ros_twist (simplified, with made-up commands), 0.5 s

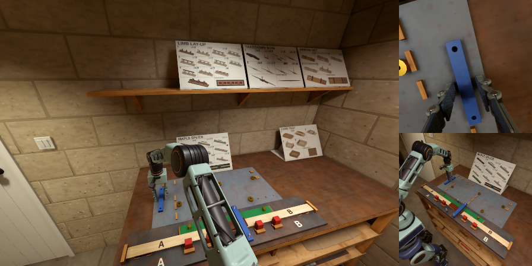R 630 204 32, 0 0 -100, 0 100 0, 42. Base. Camera 10 114 691, 90 -21 -39, -23 -97 0

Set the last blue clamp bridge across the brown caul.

twist: {linear: {x: 0.000, y: 0.000, z: 0.000}, angular: {x: 0.00, y: 0.00, z: 0.00}}
gripper: {position: 0.015}
cmd_vel: {linear: {x: 0.000, y: 0.000}, angular: {z: 0.000}}
